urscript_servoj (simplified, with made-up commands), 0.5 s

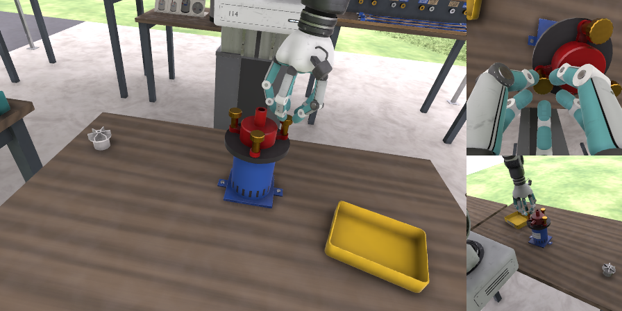R joints -20 26 114 -10 40 160, 521 137 207, 4 -10 -99, -68 -73 5, 31, tips 0 -24 147, 23 -8 147, 14 19 146, -14 19 147, -22 -7 147. Torso joints 776. Base. Camera 1047 107 475, -79 -11 -60, -19 98 7
servoj([-0.3431, 0.4523, 1.9970, -0.1691, 0.6948, 2.7920])
rq_move(204)
set_thumb([0.000, -0.024, 0.147])
set_index([0.023, -0.008, 0.147])
set_middle([0.014, 0.019, 0.146])
set_ring([-0.014, 0.019, 0.147])
set_little([-0.022, -0.007, 0.147])
set_torso([0.776])
set_base([0.000, 0.000, 0.0000])

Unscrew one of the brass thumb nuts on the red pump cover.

servoj([-0.3408, 0.4838, 1.9953, -0.1655, 0.6672, 2.9760])
set_index([0.022, -0.008, 0.147])
set_middle([0.014, 0.019, 0.147])
set_little([-0.023, -0.008, 0.147])
